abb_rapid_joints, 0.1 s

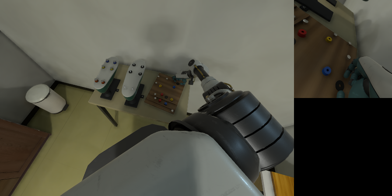R joints 11 44 50 83 -53 -71, 377 -547 17, 0 0 -100, 91 42 0, 19, tips 17 23 107, 17 70 108, 6 44 74, -10 40 66, -21 39 59. Torso joints 441. Base. Head -33 61. Camera 45 -42 785, 40 -26 -88, -54 -84 0
MoveAbsJ [10.8,43.9,49.8,82.6,-53.2,-70.9], vmax, fine, tool0;
g_MoveTo 18.6;
Set_thumb [16.7,23.4,106.6];
Set_index [16.9,70.2,108.2];
Set_middle [6.5,43.9,73.8];
Set_ring [-10.2,40.3,65.7];
Set_little [-21.4,38.9,59.1];
Set_torso [440.9];
Set_base [0.0,0.0,0.0];
Set_head [-33.0,61.1];

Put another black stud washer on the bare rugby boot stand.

MoveAbsJ [12.8,43.0,46.4,82.4,-53.3,-73.3], vmax, fine, tool0;
g_MoveTo 18.9;
Set_thumb [16.5,23.1,106.3];
Set_middle [6.5,43.7,73.2];
Set_ring [-10.2,40.2,65.4];
Set_little [-21.2,38.9,59.3];
Set_base [0.1,0.0,0.0];
